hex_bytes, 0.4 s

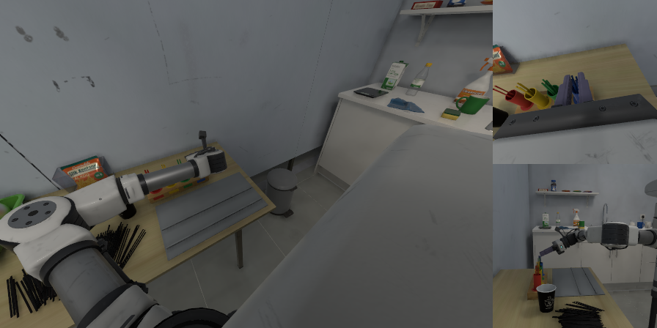R -221 420 563, -55 42 72, 79 0 61, 13. Base. Camera 571, 0 64 77, 100 0 0

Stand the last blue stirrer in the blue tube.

8097F77C47F47E6809E1A800800800
